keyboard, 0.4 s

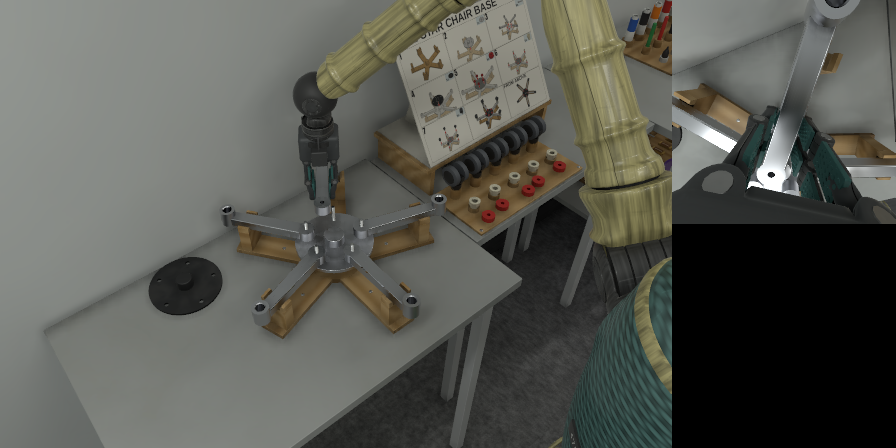R -70 902 1013, -1 100 0, 100 1 3, 29. Camera 1033, -3 71 70, 100 4 0

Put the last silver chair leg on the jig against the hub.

> d18 f2 w15 i1 x11
